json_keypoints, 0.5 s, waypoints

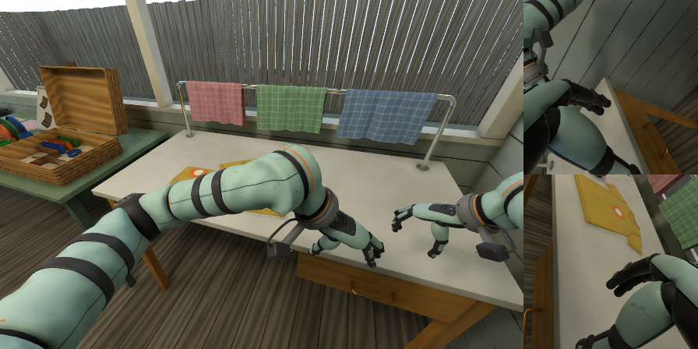R 501 -207 1002, 0 0 -100, 74 68 0, 62, tips 13 3 105, 17 77 105, 4 77 105. L 397 -50 1046, 20 -2 -98, -2 100 -3, 81, tips 13 10 103, 18 -89 104, 3 -89 105. Base. Head 14 29. Camera 150 21 1384, 78 22 -58, 24 -97 -3
{"right": {"points": [501.1, -207.2, 1122.4, 471.3, -234.8, 1002.4, 531.4, -179.5, 1002.5], "thumb": [12.7, 2.5, 104.5], "index": [17.5, 76.7, 105.5], "middle": [3.5, 76.9, 105.2]}, "left": {"points": [372.3, -47.2, 1163.5, 395.3, 0.2, 1044.5, 397.7, -100.3, 1047.5], "thumb": [12.8, 10.3, 103.3], "index": [17.8, -89.0, 104.3], "middle": [3.5, -89.5, 105.3]}, "base": [0.0, 0.0, 0.000], "head": [0.248, 0.498]}

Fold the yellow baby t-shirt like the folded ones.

{"right": {"points": [501.1, -206.6, 1122.4, 471.3, -234.3, 1002.3, 531.4, -179.0, 1002.4], "thumb": [12.8, 2.2, 104.5], "index": [17.5, 76.8, 105.5], "middle": [3.5, 76.7, 105.2]}, "left": {"points": [343.3, -22.2, 1121.3, 349.9, 27.4, 1001.2, 337.4, -72.5, 1001.4]}}
